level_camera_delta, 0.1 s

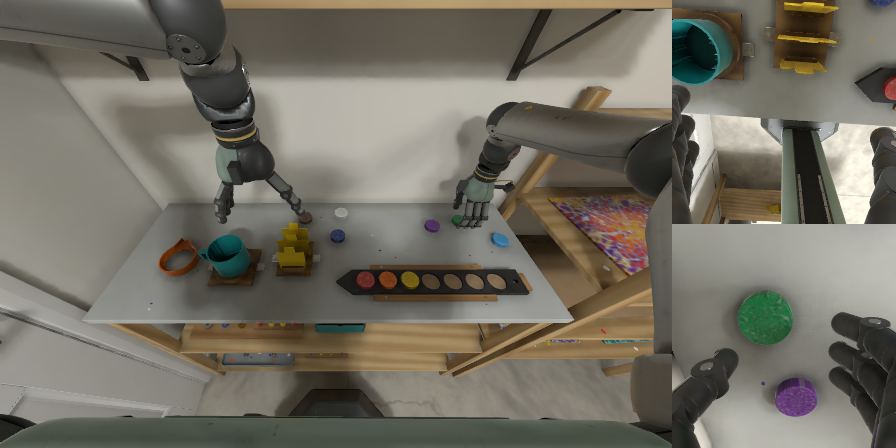R 406 514 511, -1 100 -1, 0 -1 -100, 67, tips 0 -44 145, 23 42 147, 0 41 147, -23 42 147. L -150 313 328, 0 100 0, 100 0 0, 126, tips 0 76 145, 23 -74 147, 0 -74 147, -23 -74 147. Base. Camera 568, 0 74 68, 100 0 0

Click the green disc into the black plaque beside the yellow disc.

R517500515501500499501t500500500i500500500m500500500r500500500 L500500500500500500500 B500500500
